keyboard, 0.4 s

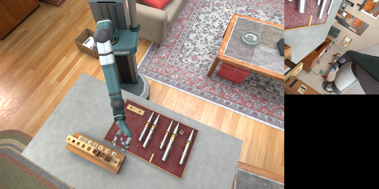R -171 933 158, -44 24 -87, 89 -1 -46, 20, tips 15 23 124, 15 72 126, 7 44 71. Base. Camera 1154, -5 89 45, 100 5 0

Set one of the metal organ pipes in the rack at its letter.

> d90 f54 w16 i10 q4 l8 x1 middle 0 0 1
